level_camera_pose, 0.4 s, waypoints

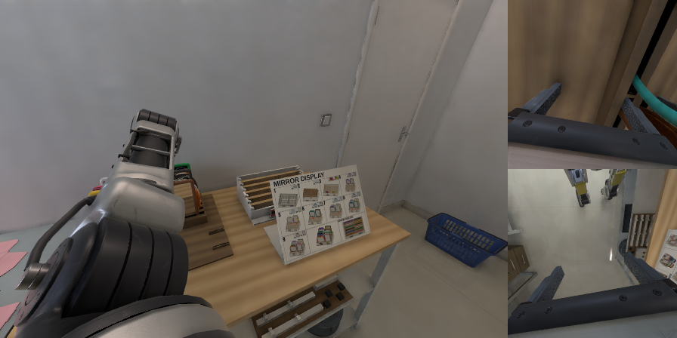R 295 158 -20, 0 100 0, -57 0 82, 110. L -376 523 497, -8 98 19, -39 -20 90, 110. Base. Head 55 25. Camera 562, 0 42 91, 100 0 0
R574539245500600500443500582110 L406631374492598519461480590110 B500500500 E500500

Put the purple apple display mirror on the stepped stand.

L409631368492598519461480590110
